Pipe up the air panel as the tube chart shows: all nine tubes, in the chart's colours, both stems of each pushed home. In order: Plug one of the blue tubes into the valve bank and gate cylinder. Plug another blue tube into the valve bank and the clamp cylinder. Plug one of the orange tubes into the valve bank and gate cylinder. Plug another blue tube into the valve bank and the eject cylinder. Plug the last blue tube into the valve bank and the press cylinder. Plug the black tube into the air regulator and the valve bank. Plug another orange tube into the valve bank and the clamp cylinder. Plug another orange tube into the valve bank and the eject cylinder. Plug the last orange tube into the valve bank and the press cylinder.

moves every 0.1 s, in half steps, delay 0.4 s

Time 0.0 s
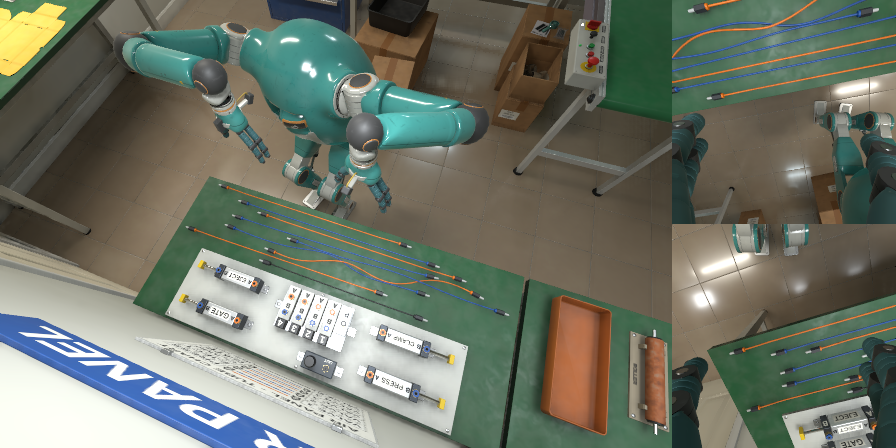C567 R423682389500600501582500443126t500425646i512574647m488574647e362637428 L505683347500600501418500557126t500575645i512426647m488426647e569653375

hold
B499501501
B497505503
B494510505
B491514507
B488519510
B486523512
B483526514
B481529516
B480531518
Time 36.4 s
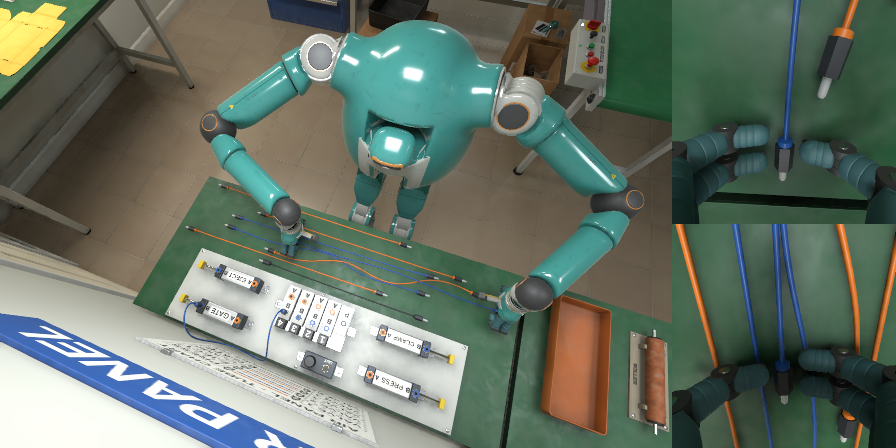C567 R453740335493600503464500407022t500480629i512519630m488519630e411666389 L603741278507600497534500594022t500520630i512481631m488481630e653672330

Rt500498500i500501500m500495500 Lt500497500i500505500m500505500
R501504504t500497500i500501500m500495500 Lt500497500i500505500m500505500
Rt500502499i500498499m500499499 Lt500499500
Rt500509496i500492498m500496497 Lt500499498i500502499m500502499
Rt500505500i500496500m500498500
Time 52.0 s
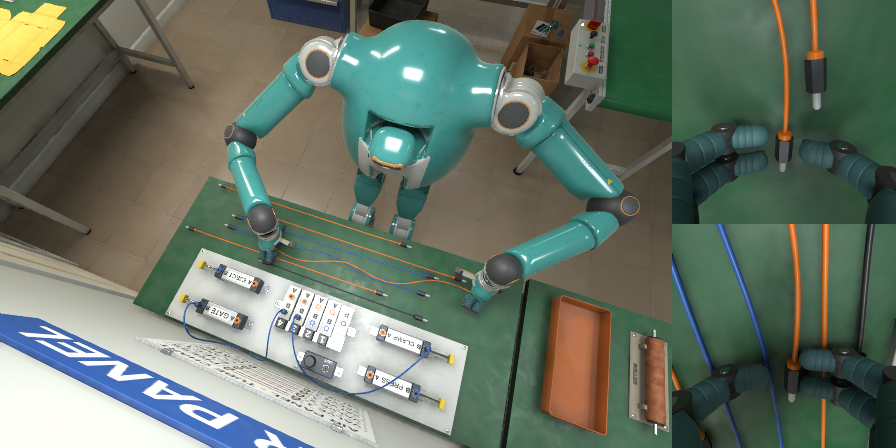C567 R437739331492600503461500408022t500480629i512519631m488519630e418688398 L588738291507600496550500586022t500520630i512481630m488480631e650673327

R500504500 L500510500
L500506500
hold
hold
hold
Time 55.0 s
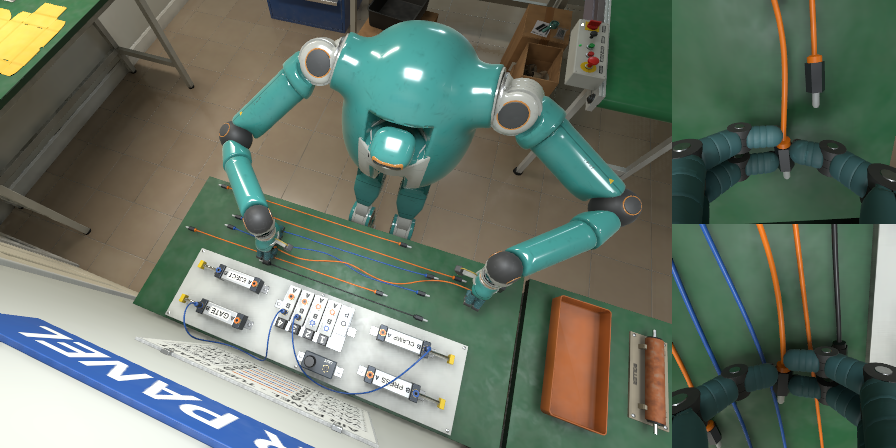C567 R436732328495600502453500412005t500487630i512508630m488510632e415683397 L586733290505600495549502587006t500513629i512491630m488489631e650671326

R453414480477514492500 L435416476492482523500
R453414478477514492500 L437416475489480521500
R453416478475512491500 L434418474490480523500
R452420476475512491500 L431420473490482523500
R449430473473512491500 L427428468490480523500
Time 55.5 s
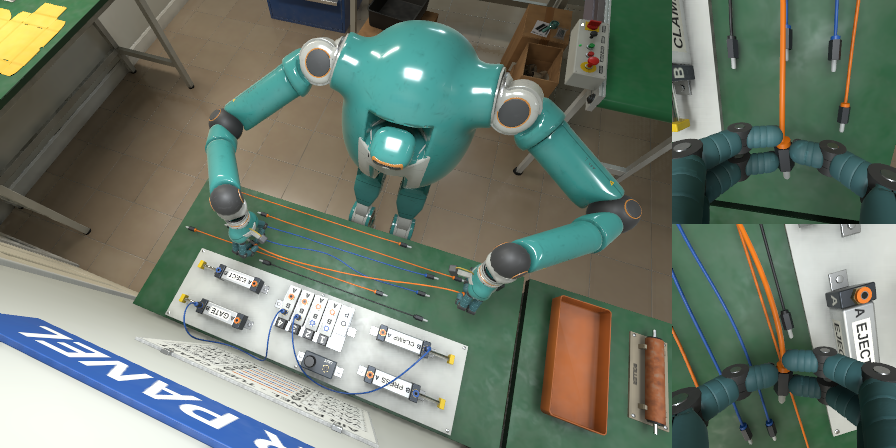C567 R425711323502599484444488418004t500487630i512507630m488510632e409674402 L570712284488598487534516593006t500513629i512491630m488489631e643669319

R444440466471514492500 L423440462489478526500
R440456463473514491500 L416456456491478525500
R439470459473514491500 L411468449490480523500t500494497
R438480456473516491500 L409478443490480523500
R436486452473516491500 L409484443490478523500t500493496i500505498m500507497
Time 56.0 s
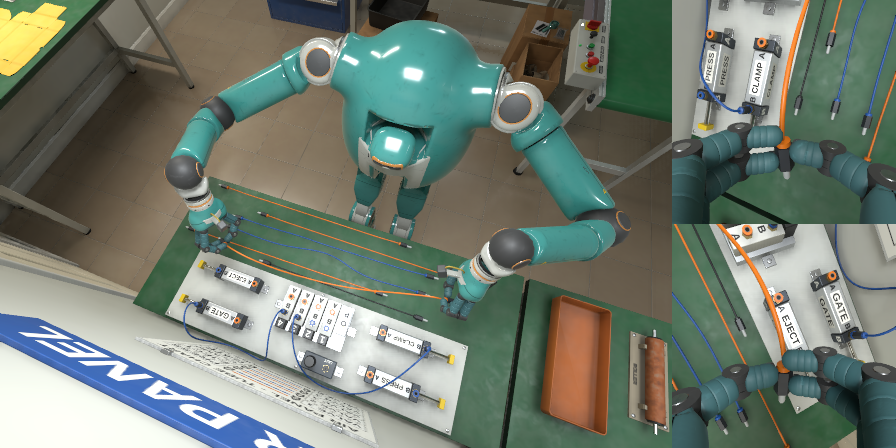C567 R412689315507591460433474431004t500487630i512507630m488510632e406669406 L550691276471592473510531595006t500513629i512491630m488489631e631668310

R438488451471516492500 L407486444490478523500
R439492453472516494500 L409488443487478522500t500492495i500506497m500508496
R439492455472516494500 L409490443487478522500
R439490453472518494500 L407490444487478522500
R443490454472518494500 L405490449486478525500
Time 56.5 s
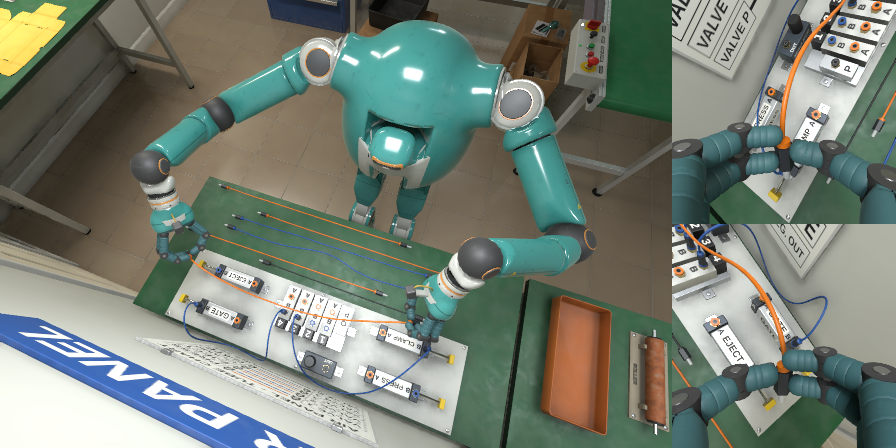C567 R394682302507577437421466449004t500487630i512507630m488510632e407671403 L525683261458581459484538591006t500513629i512491630m488489631e610671303

R449494453471518492500 L403492454482478526500
R472504457470514488500 L404504480482480526500
R510518460471508486500 L409518519485484527500e439538524
R543530468474502484500 L420532553487490527500e457554532
R564534477477498485500 L432538574489494526500e467564541
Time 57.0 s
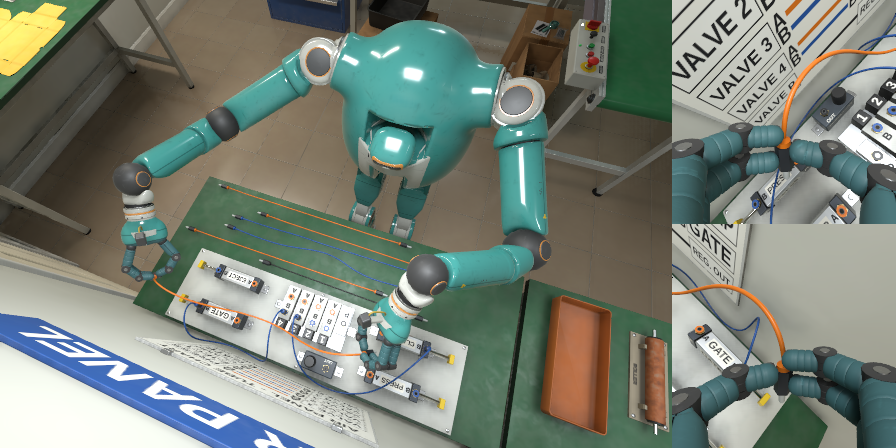C567 R378679289501558419412461472004t500487630i512507630m488510632e411674397 L499680246453566441457541580005t500513629i512492630m488489631e588674303

R575538483479498485500 L441540585492498524500t500494497i500503498m500506497e474568549
R578538486479498485500 L448540591492500524500e480568553
R579540488482496486500 L454542591492502524500e485566555
R584544489482498486500 L454546591493504526500e487566561
R582544489481502484500 L453546589494506528500e491564564
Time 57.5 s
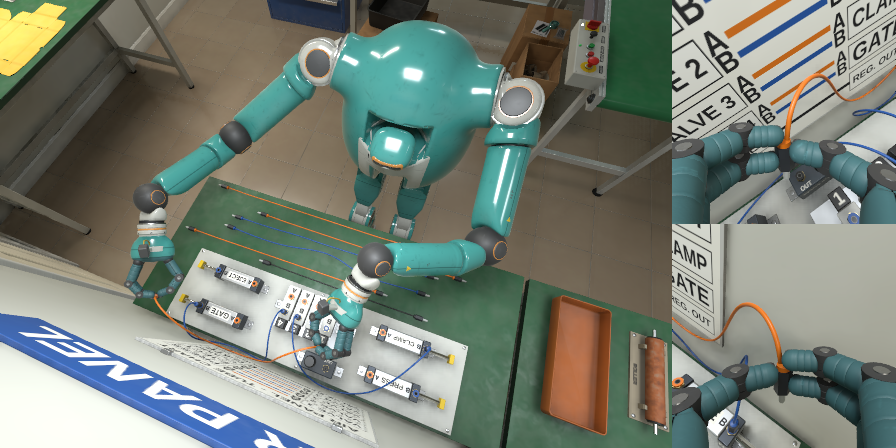C567 R386685280504537407406469484004t500487630i512507630m488510632e419689397 L477686256447546429439537570005t500513629i512492630m488489631e575688312

R578554491483504483500 L456556586494510528500
R566564487485508484500 L461566565496510527500i500504498
R548574481485516484500 L463576538496506527500
R527574476489516487500 L471574514495504521500e490532557
R514562475493512492500 L478562498497502514500e487516537
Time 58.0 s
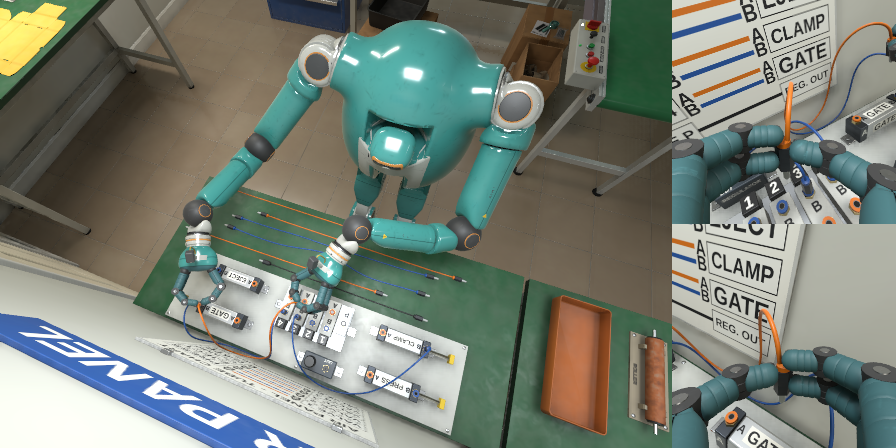C567 R408696277508519402403480488004t500487630i512507630m488510632e433706400 L463697281435527429434526570005t500513630i512491630m488489631e572705329

R503538481 L486538491498500507500e487506522
R502520493499502498500 Le493504509
hold
hold
hold
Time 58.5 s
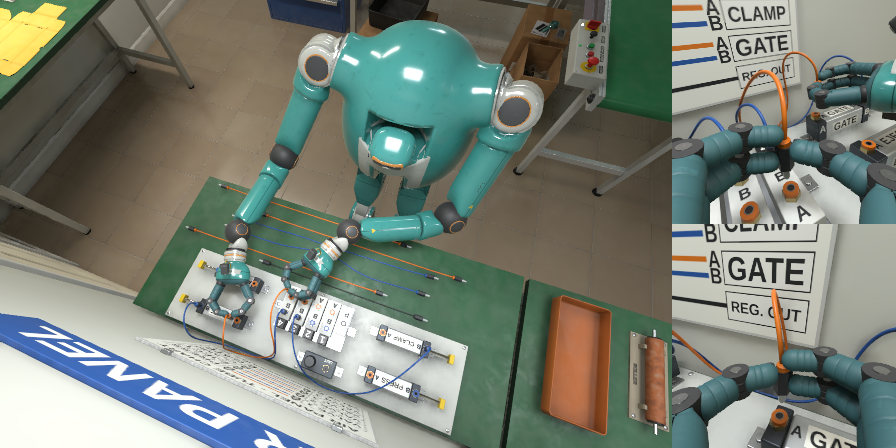C567 R417713271498508400400490501004t500487630i512507630m488510632e446714398 L455715287428511431433515573005t500513630i512491630m488489631e569713343

hold
R499502503 L500504500
R498506505 L498508501
R498508505 L498512501
R499510503 L500512500
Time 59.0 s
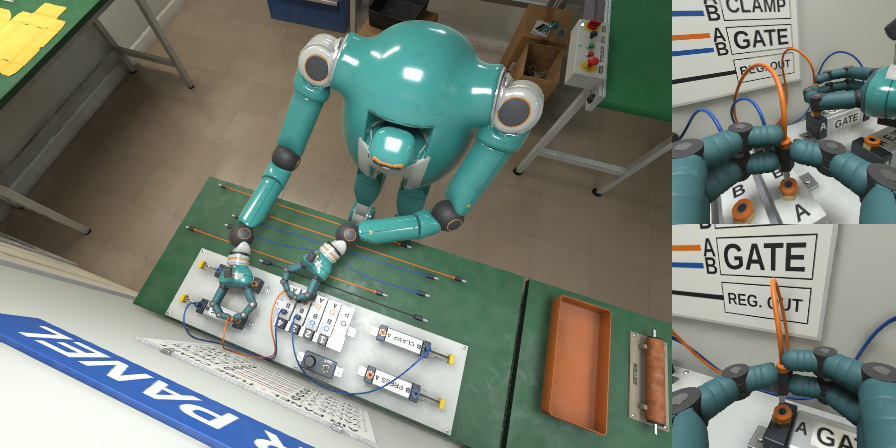C567 R416715271498508400400491502004t500487630i512507630m488510632e447714398 L455716287428511431433515572005t500513630i512491630m488489631e569713343

R500510500 L500508500
R502508499 L500506500
R500508500 L500508500
R500508500 L500510500
R500506500
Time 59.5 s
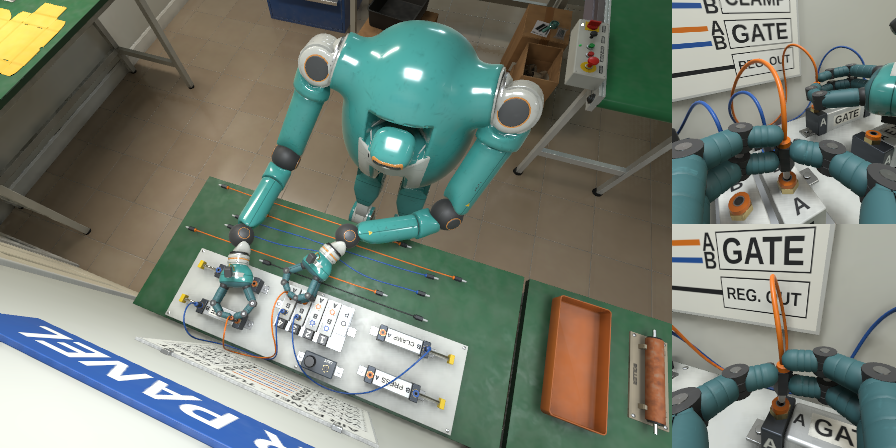C567 R416717271498508400400491502004t500487630i512507630m488510632e447714399 L454718287428511431433515572005t500513630i512491630m488489631e569714344

Lt500493496m500507497
Lt500492496i500505497
Lt500492495m500508496
R499504498t500511493i500493496m500489494 Lt500490494i500507496m500510495
R499506498t500516489i500488493m500485491 L501506497t500484490i500512493m500514492
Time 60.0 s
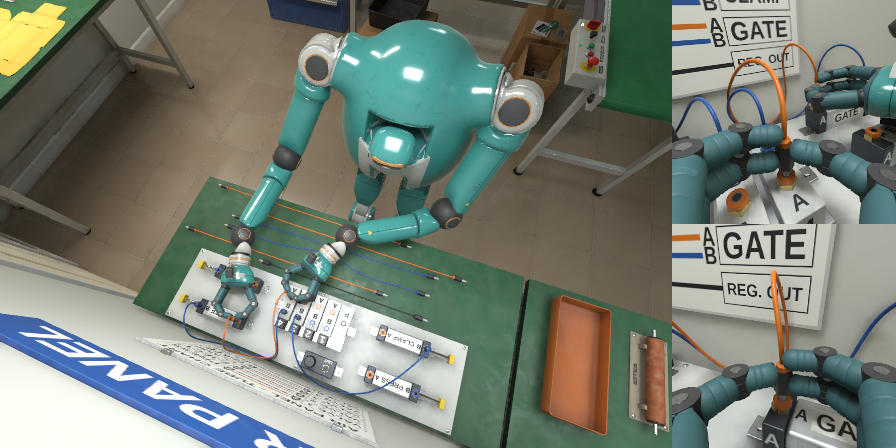C567 R416718272498507400400491502004t500487630i512507630m488510632e447714398 L454719287428511431433515572005t500513630i512491631m488489631e569714345

R499508498t500519486i500486491m500482489 L501510497t500482487i500514491m500517490e496504512
R499514498 L501516497e495508521
R500520500 L501520497t500482487i500514491e495508521
R500526500501500502500t500519486 L501528497e494508522
R500534500 L501534497m500518490e494510524
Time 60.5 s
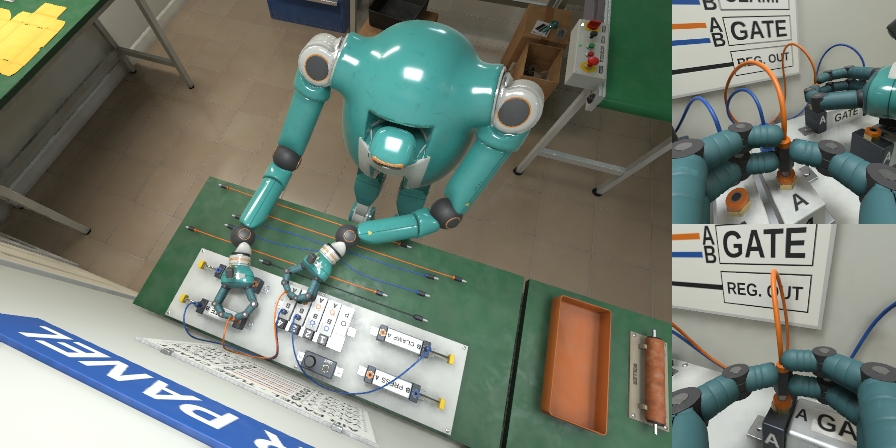C567 R416718271498507400400491502003t500487630i512506630m488510632e448714398 L454720287428511431433515573004t500512630i512492631m488489631e568714346

R498538501 L503538497e497510519
R497532499 L501534497e500506511
Le500506506
L503532497503498497500t500482486i500516490m500519489
R498520501 L502522495
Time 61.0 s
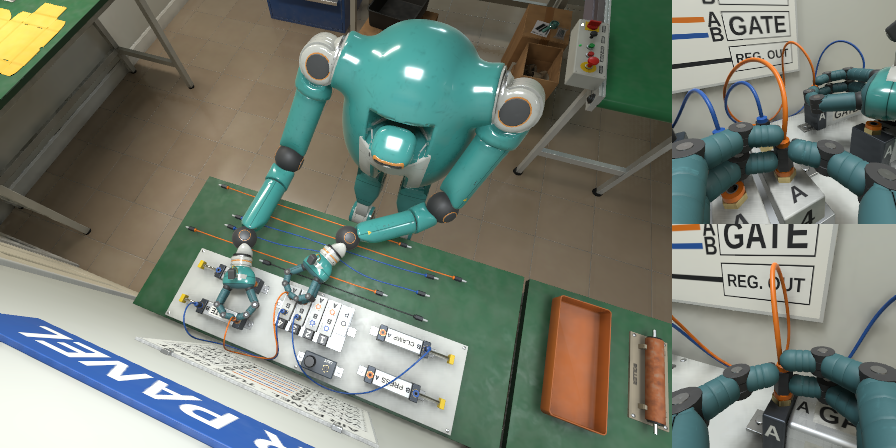C567 R416720271497506400401490502003t500488630i512505630m488510632e449714397 L454722287428509431433515573004t500511630i512491631m488489631e566716350

R498508501 L502510495
R498502501 L502504495
R498496501 L503500497
L501498497
hold
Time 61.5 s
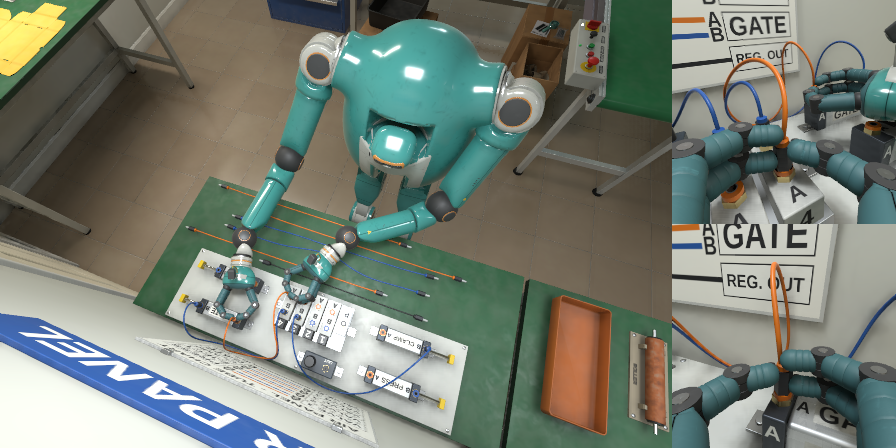C567 R416720271497507400401490502003t500488630i512505630m488510632e448715397 L454722287428510431433515572004t500511630i512491631m488488632e567716350

R498496501 L501498497
hold
Rt500519485i500487491
R500500500t500514490i500493494m500488492 L500502500t500487490i500509493m500513492
R500504500t500502496i500505499m500500497 L500506500t500499496i500497498m500501497
